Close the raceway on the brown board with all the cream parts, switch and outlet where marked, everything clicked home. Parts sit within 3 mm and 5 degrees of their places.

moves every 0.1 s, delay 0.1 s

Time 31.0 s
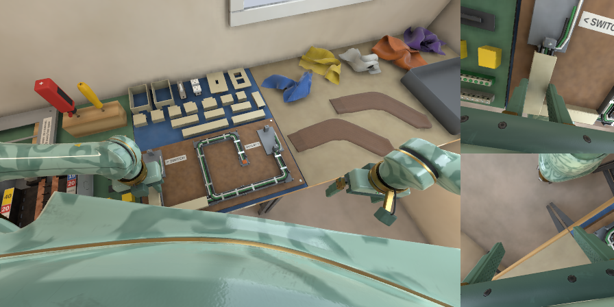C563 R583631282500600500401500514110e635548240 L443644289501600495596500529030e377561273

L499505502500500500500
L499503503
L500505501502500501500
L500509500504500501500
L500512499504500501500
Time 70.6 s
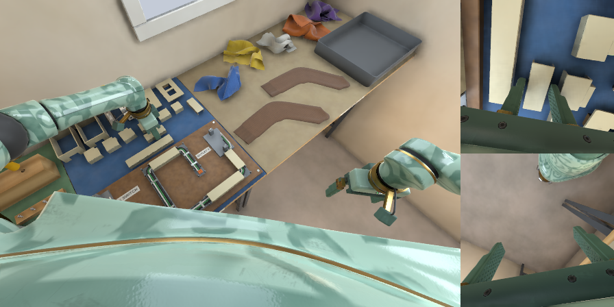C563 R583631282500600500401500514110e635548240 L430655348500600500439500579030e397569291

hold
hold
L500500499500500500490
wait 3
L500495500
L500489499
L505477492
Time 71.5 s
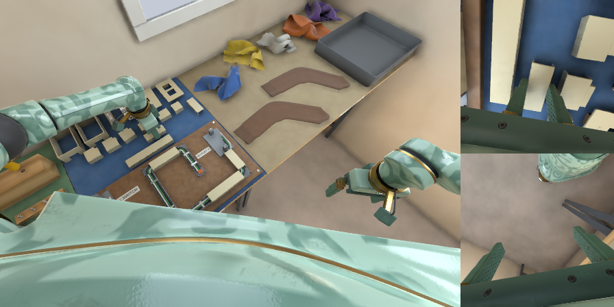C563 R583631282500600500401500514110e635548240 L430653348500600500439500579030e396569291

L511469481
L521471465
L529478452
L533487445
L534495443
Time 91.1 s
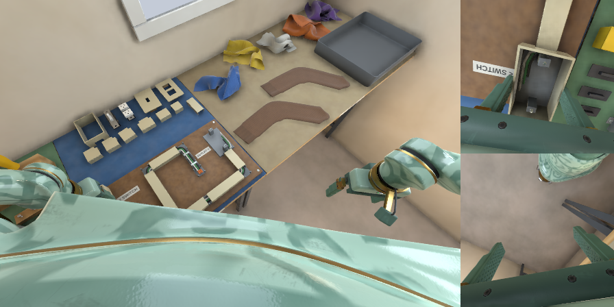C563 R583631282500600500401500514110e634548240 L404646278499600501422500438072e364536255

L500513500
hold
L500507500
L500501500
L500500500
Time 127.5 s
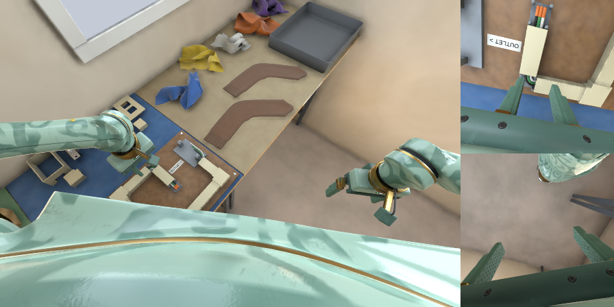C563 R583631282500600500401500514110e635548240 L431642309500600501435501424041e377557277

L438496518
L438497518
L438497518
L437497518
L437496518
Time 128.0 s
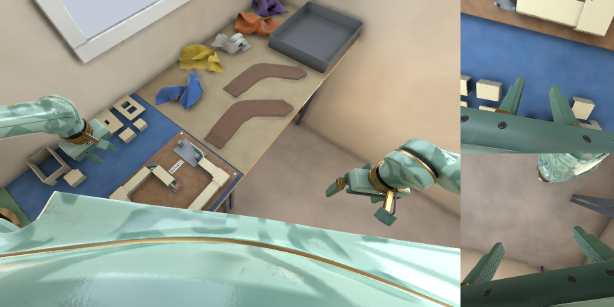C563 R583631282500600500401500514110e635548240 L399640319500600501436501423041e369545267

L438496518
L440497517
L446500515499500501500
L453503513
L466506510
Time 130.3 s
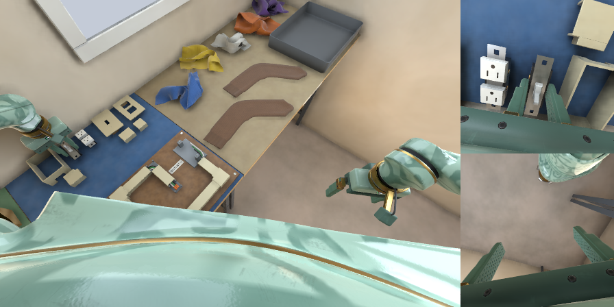C563 R583631282500600500401500514110e635548240 L360653330500600500436500423028e374554274

L500490498
L503476492
L508466483
L514464468
L519469455500500499500
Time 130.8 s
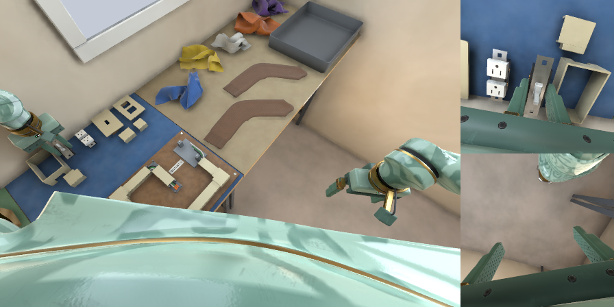C563 R583631282500600500401500514110e635548240 L362643325499600500436500423028e369546268

L523480445
L525490440
L527495439
L527495439
L527495438e500473476
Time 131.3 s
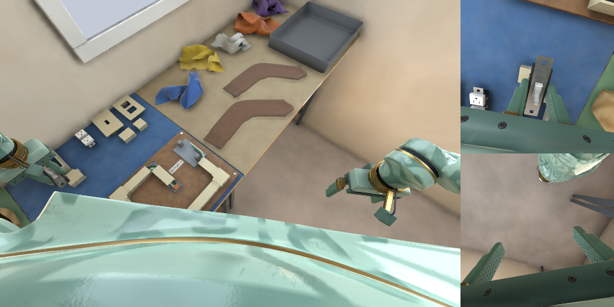C563 R583631282500600500401500514110e635548240 L374635295499600501436500423028e363526250

L527496437e501476477
L527498438500501499500e502481480
L526500440e502486482
L523503446
L520505454
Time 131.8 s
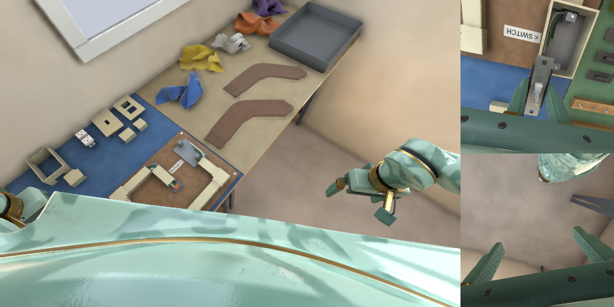C563 R583631282500600500401500514110e635548240 L387634264500600501435501424028e364515239

L515508466
L510510477
L505507489
hold
L500500500
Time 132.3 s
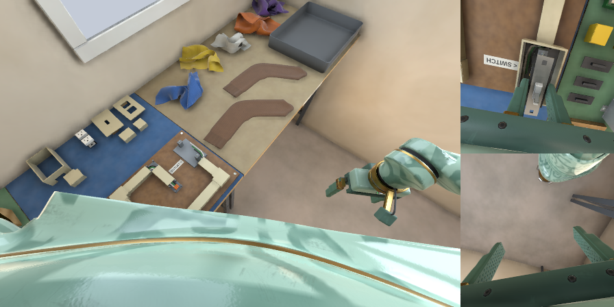C563 R583631282500600500401500514110e635548240 L393638251500600501435501424028e363518236

hold
L500500499
L502501499500499500500
L503503498
L503507499
L501511499
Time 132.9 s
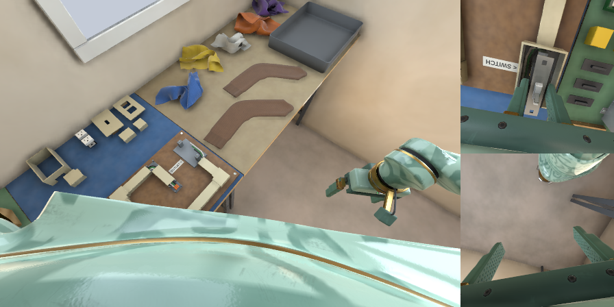C563 R583631282500600500401500514110e635548240 L393639250500600500436500423028e363519236

L500514500
L499514500
L500511500
L500507499
L500505499e500504509
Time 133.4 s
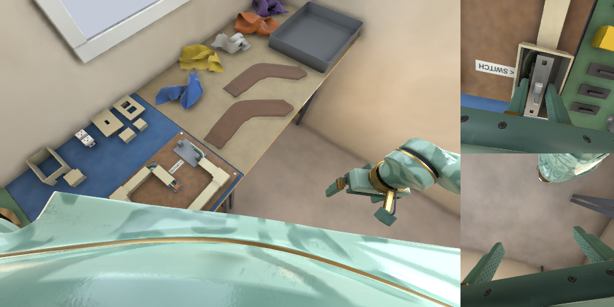C563 R583631282500600500401500514110e635548240 L394645250500600500436500423028e363525241

L500504500e500503509
L501503500e500504503
L500501500e500501500
hold
hold
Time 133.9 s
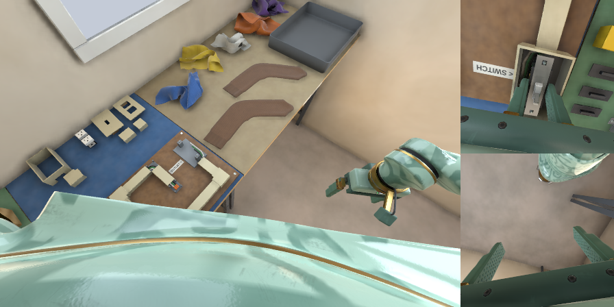C563 R583631282500600500401500514110e635548240 L393647250500600501436500423028e362527243

L500503500
L500505500
L500509500
L500512500
hold
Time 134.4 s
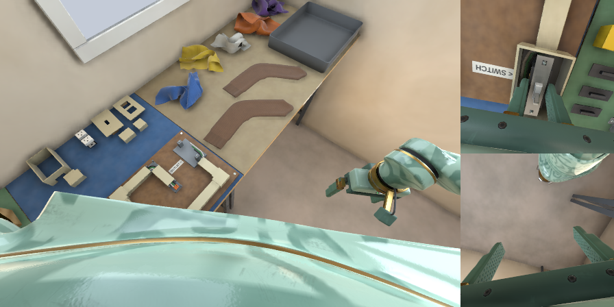C563 R583631282500600500401500514110e634548240 L393647250499600500436500423028e362527244

hold
L500505500
L500500500
L500498500
hold
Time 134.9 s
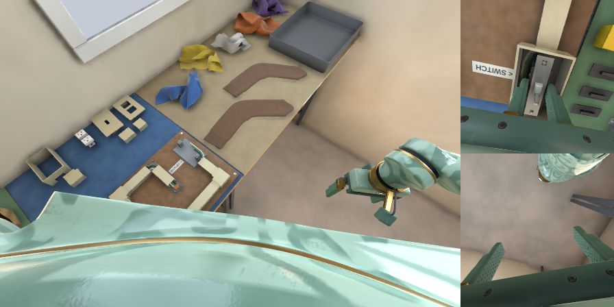C563 R583631282500600500401500514110e635548240 L394647250499600501436500423028e363527243

hold
L500499500500500499510
L500499500500500499506
hold
L501497499
L501489499
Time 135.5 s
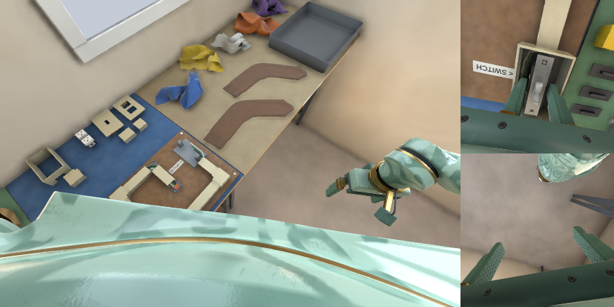C563 R583631282500600500401500514110e635548240 L393647250500600501436501423034e362527243

L500481500
L500476500
L499476502
L494479514
L488484529500500500525
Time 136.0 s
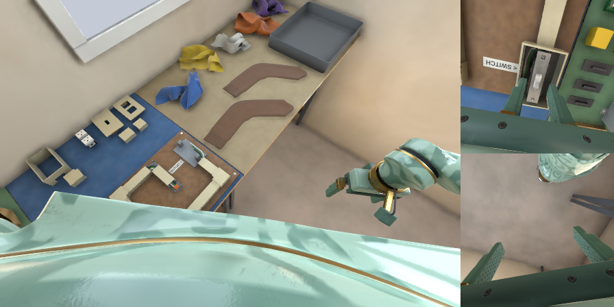C563 R583631282500600500401500514110e635548240 L393637250500600501436501423034e363518238

L481495543
L477505552
L477510556
L477511556
L477511555500499501500
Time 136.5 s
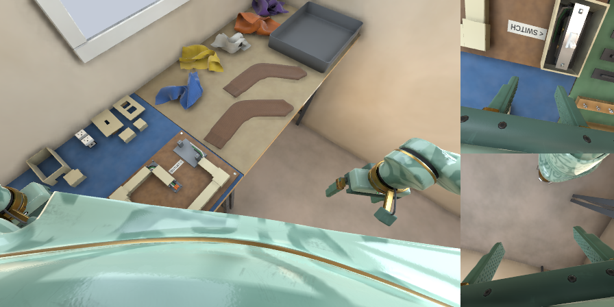C563 R583631282500600500401500514110e635548240 L384636272500600500436500423059e363517244

L477512553
L480513548500500500500
L483514540
L487514529
L491513518
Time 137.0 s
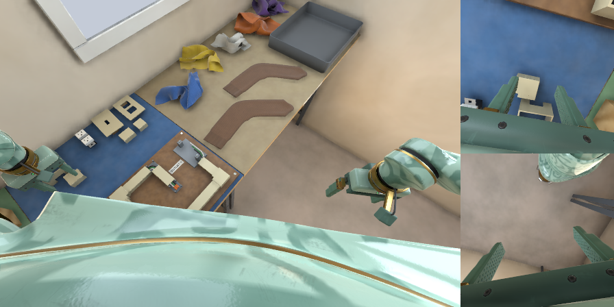C563 R583631282500600500401500514110e635548240 L373643299501600500436500423059e364531254

L495508509
hold
hold
hold
hold
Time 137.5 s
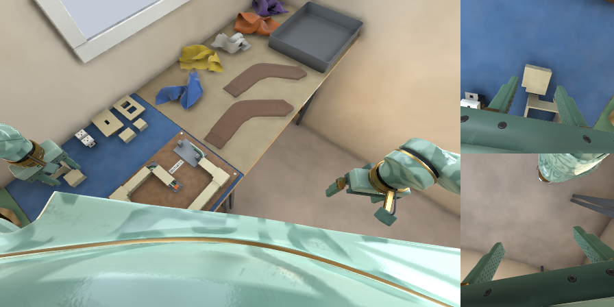C563 R583631282500600500401500514110e635548240 L371646304500600500436500423059e364536257

L501506500
L502511501
L502513500
L500511500
L500508500
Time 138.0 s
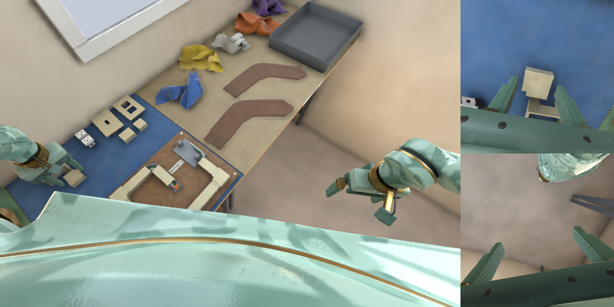C563 R583631282500600500401500514110e635548240 L371650304500600500436500423059e365539258

L499504500
hold
L500500500500500501479
hold
L501500500500500500500
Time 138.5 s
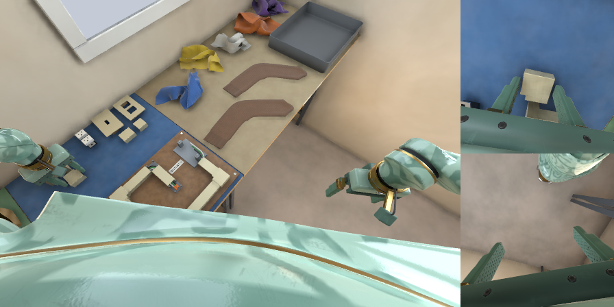C563 R583631282500600500401500514110e635548240 L371652304500600500436500423046e365541259

hold
hold
L500500499500500500490
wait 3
L500496500
L501492500500502500500
L508487501500511500500
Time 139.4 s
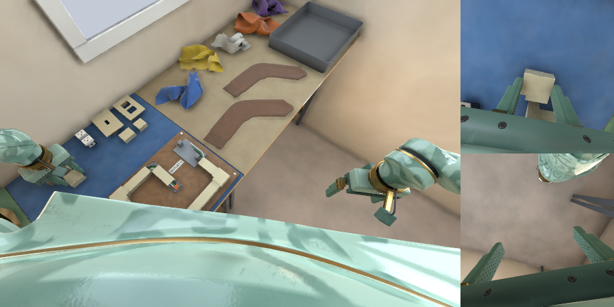C563 R583631282500600500401500514110e635548240 L371652304500600500436500423045e365541259

L516485502500522500500
L524486503500532500500
L527489503500537500500
L529491503500539500500
L529493503499539500500
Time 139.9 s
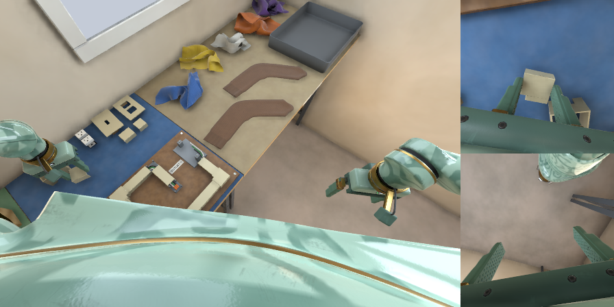C563 R583631282500600500401500514110e635548240 L380645305499600500410500457045e365537258

L529494503499539500500
L529494503500539499500
L529495503500540499500
L528495503500540500500
L529495503500539500500
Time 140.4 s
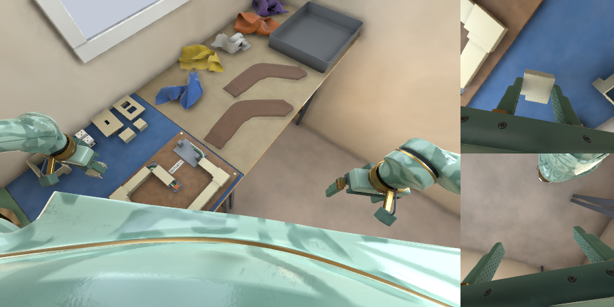C563 R583631282500600500401500514110e635548240 L395642307500600500404500528045e366540260

L529495503500539500500
L529495503500539500500
L529495503500539500500
L529495502499539500500e506509513
L529496502500539500500
